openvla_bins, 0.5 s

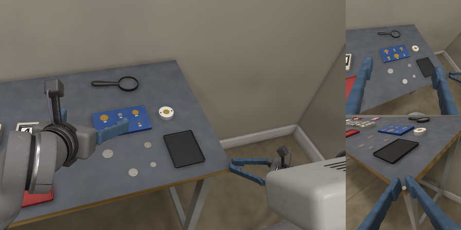R 205 168 1022, -86 -10 49, 44 -63 64, 9. L -173 14 663, 10 -21 97, 99 15 -7, 124. Camera 854, 10 -68 -73

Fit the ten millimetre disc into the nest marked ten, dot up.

126 122 123 128 128 128 18 128 128 128 128 128 128 255
